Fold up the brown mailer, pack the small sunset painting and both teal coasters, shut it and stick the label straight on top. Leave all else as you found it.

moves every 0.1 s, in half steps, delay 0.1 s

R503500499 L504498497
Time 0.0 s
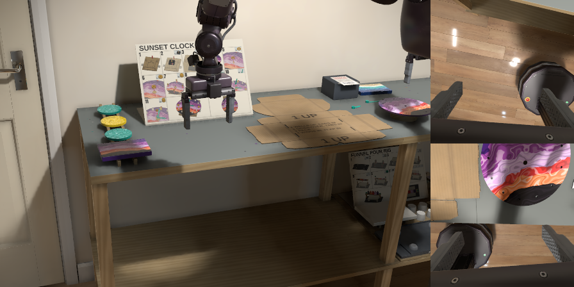C524 R678631676500600500591500541110e686591587 L493628556500600500591500541110e509507502

B503500499
B510498495
L502498501 B520496491
B529495487
B536494484
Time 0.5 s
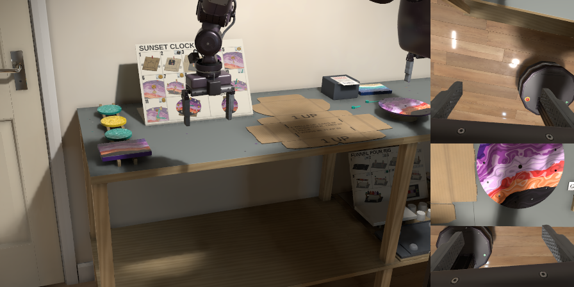C524 R680630680500600500592500540110e686591591 L493627564500600500592500540110e508507509

B540493482
B542493481
R504496493 B541493482
B538493483
B532494485
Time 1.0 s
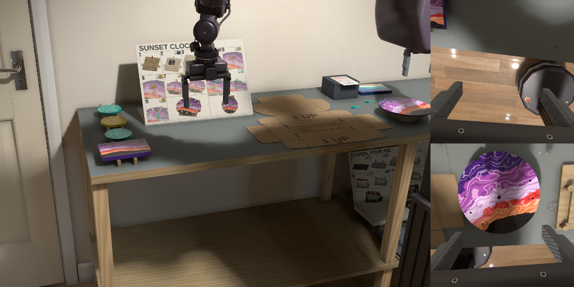C524 R686631700500600500594500533110e686591609 L491628598500600500594500533110e503507539

B525496488
B516497493
B507499497
hold
hold
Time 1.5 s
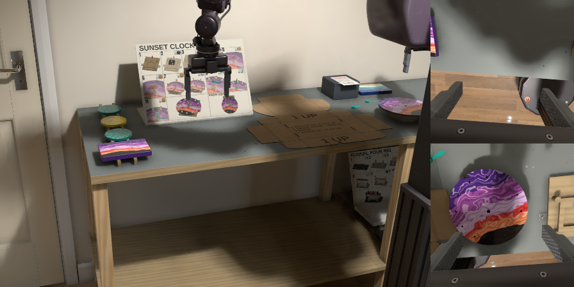C524 R689631708500600500595500530110e686591619 L492628612500600500595500530110e501507556

hold
hold
hold
hold
hold
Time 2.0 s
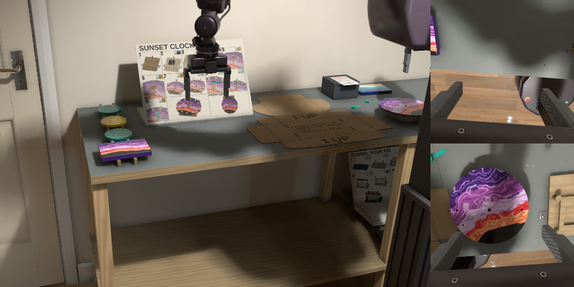C524 R689631708500600500595500530110e686591619 L492628611500600500595500530110e501507556

hold
hold
hold
R500498500
R497496505501496498500
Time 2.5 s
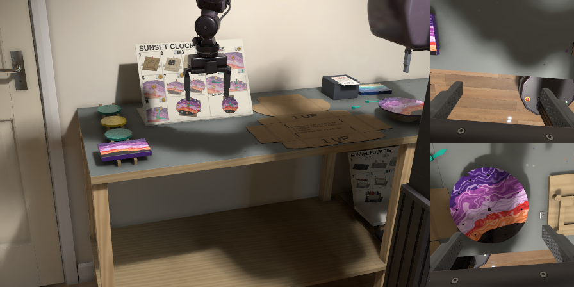C524 R689631707500600500595500530110e686591619 L492628611500600500595500530110e501507556

R494494510502494497500
R489488515506490494500
R483482518507486492500
R477478524508484491500
R472476530509480489500
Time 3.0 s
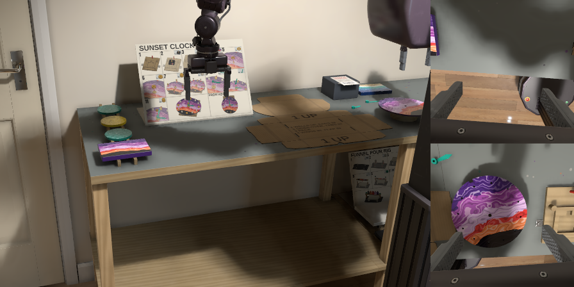C524 R685628712506600504592493539110e686590621 L492628611500600500595500530110e501507556

R466474531511476488500
R460470535513474485500
R454466536514472483500
R450466536514468480500
R444464535514464478500
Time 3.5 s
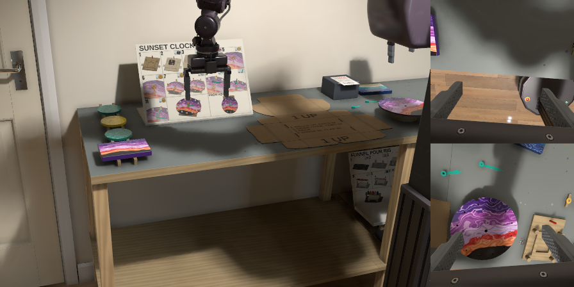C524 R674620722518597518577475558110e687587626 L492628611500600500595500530110e501507556

R439464535516462479500
R434466532517460478500
R430468527516460475500
R428470526519460474500
R424470524521458475500
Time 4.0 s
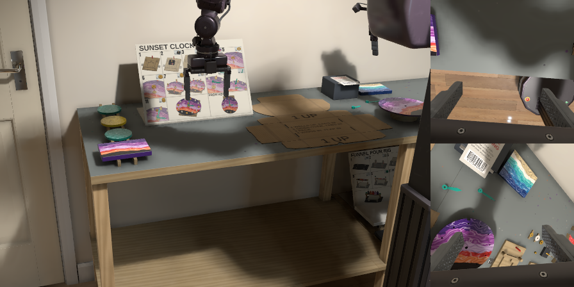C524 R655611731528586542542450575110e688582633 L492628611500600500595500530110e501507556

R423474519522458478500e506470531
R421480513522458478500e510466531
R425490506521458480500e507466532
R430504497516458479500e508464530
R441518490513460482500e509462528
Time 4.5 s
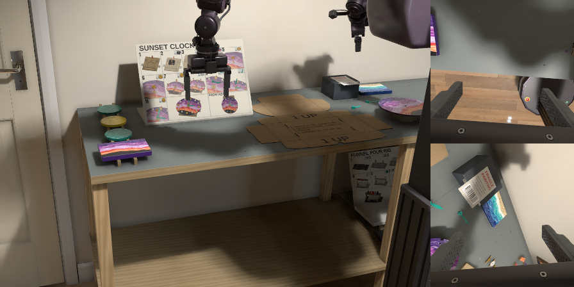C524 R632606735524569568498430571110e691574641 L492628611500600500595500530110e501507556

R453528485510462487500e512460527
R461528483508472502500e516458525
R470516483503486523500e515460522
R477504485497496537500e515464518
R479498484492504543500e513468514
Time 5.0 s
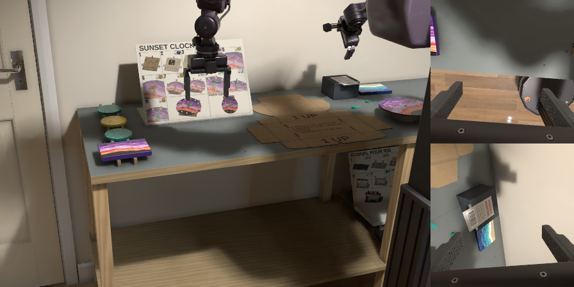C524 R620612731504563578484424563110e696562648 L492628611500600500595500530110e501507556

R484496480489510544500e511470513
R489498475484514544500e512470511
R494502474481516542500e510472510
R501504470478518538500e511472509
R509506468474522534500e511472509
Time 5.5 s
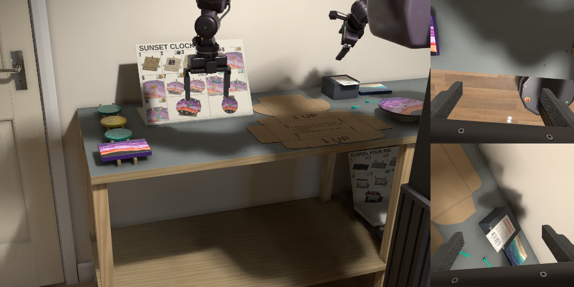C524 R616613725485571569521434572110e701554651 L492628611500600500595500530110e501507556

R513506464472524533500e509470508
R519508462473526528500e510474506
R522506462470528525500e509476505
R526506462469528522500e510478503
R529508461471530518500e510478503
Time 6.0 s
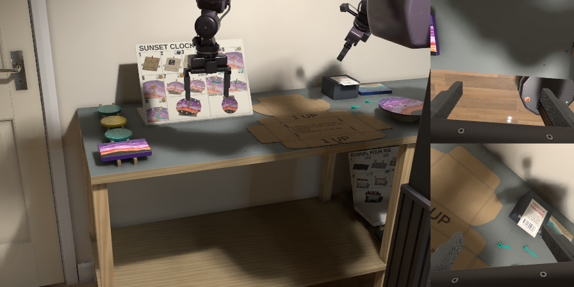C524 R620615716479582553554465576110e706546652 L492628611500600500595500530110e501507556

R533508461472532514500e510478503
R533504461473532512500e508480502
R532504463474530510500e509484500
R534504464475530507500e506484501
R533502466478530506500e506482501
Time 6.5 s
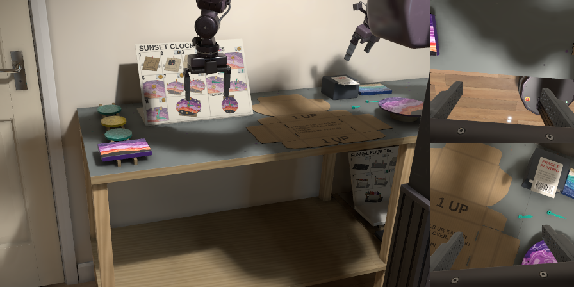C524 R629617705482592536578491562110e710541652 L492628611500600500595500530110e501507556

R531500469481528505500e504488500
R529500473483526502500e503486502
R526500474484522500500e501486503
R524500477486520501500e502490501
R522498481488518500500
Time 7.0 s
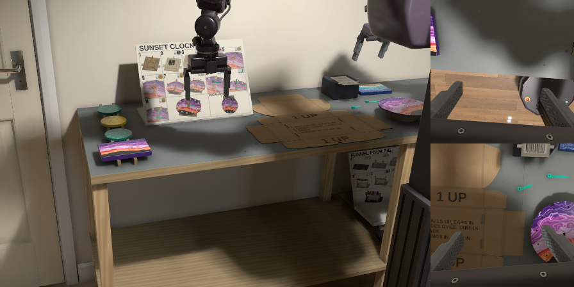C524 R637617698487596523591503541110e712536652 L492628611500600500595500530110e501507556

R518498485491514500500
R513498489493510501500
R512500491496508500500
hold
hold
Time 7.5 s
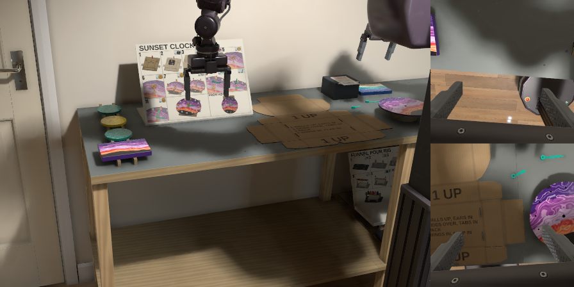C524 R640617695489598518595505531110e714536651 L492628611500600500595500530110e501507556

hold
hold
R504498497
R505496496
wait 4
L502498497501498498500
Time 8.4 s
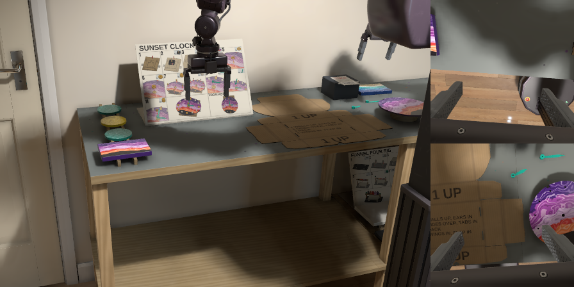C524 R640617694489598518595505531110e714535651 L492628611500600500595500530110e501507556

L499498493501494498500
L497498489504488497500e499500493
L498498487505484496500
L500498484507482492500
L501500482506478490500e497510473
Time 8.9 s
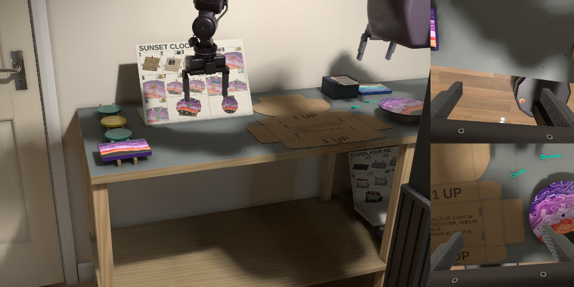C524 R640617694489598518595505531110e714535651 L491628610503600502593497538110e501508553

L503504483507476488500e498510478
R503500499 L509506484508472486500e498516467
L517510486510470483500e498526462
L525514491512470479500e499532461
L537516496511468476500e501540462
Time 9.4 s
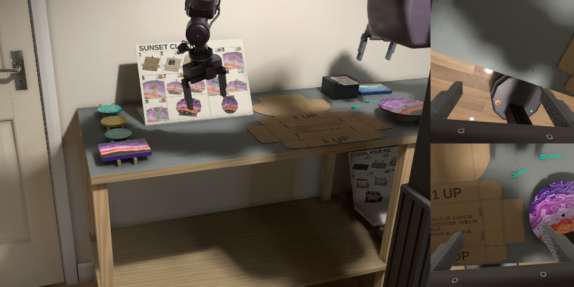C524 R640617694489598518595505531110e714535651 L492630606514598512579481558110e500513542

L549518502511468472500
L564520513511470467500
L579520524512470463500
Re495500502 L592518536513472461500e509574475
L604510547513476457500e510574490
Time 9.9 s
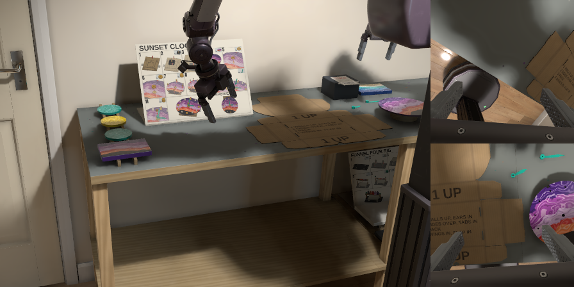C524 R640617694489598518595505531110e714535651 L507636610536588530549455575110e501527532

L621500566515482453500e513584501
L625496572511486456500e515588513
L603492581509486464500e515580527
L583490581506490473500e512566539
L564494561503502490500e508546546
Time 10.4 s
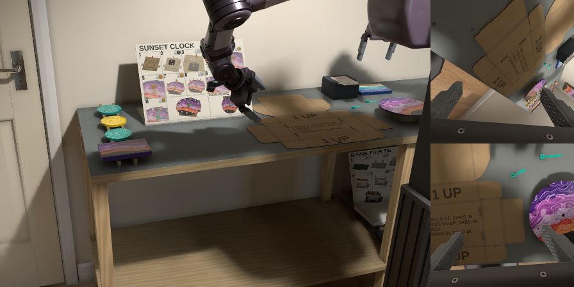C524 R640617694489598518595505531110e714535651 L537637629560565547512434575110e504548533

L550498542500514509500e504528550
L542500531497520517500e502520554
L541496530498522520500e501514556
L536494530499522522500e502508558
L531492527500524525500e502502561
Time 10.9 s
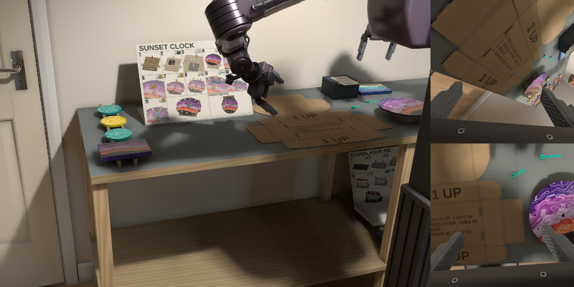C524 R640617694489598518595505531110e714535651 L551637642562568539524436573110e505556547

L523488524500524528500e501496563
L516486525502524529500e502492561
L510484524502524529500e504488562
L503482520501524531500e504482562
L495480520503524531500e503478559
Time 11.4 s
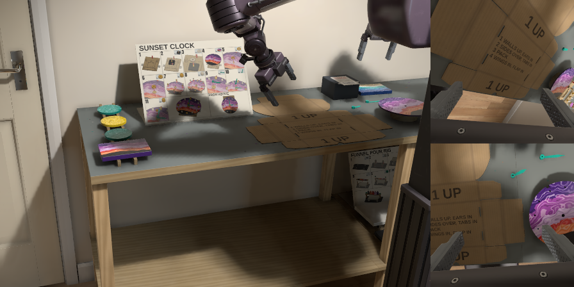C524 R640617694489598518595505531110e714535651 L556634650550582526556446563110e505554562

L491476520503522531500e505476556
L485474519503520531500e507474552
L480474519503520531500e508472548
L477474517502518529500e506468542
L475472516503516527500e506470538
